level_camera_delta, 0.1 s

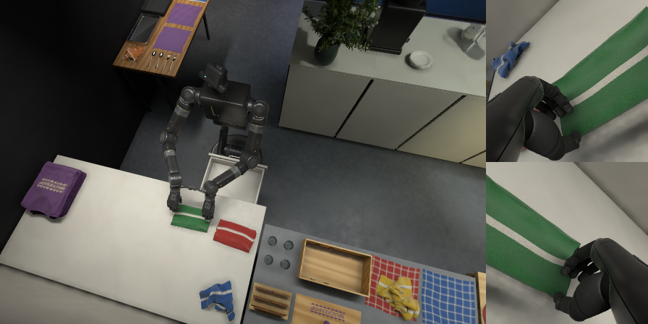R -482 1611 343, -2 100 -6, -25 -7 -97, 28, tips 16 28 123, 21 69 125, 4 73 125, -12 74 121, -28 76 109. L -290 1613 296, -1 100 -6, 26 7 96, 28, tips 16 -27 123, 21 -69 125, 4 -71 125, -12 -74 121, -27 -76 109. Base. Camera 2453, -4 93 37, 100 4 0

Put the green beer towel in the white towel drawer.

R500510500500500500510t499492501i500505501m500500500r500501500l500500500 L500509501500500500509t499506501i501496501m500498501r500500500l500500500 B500500500
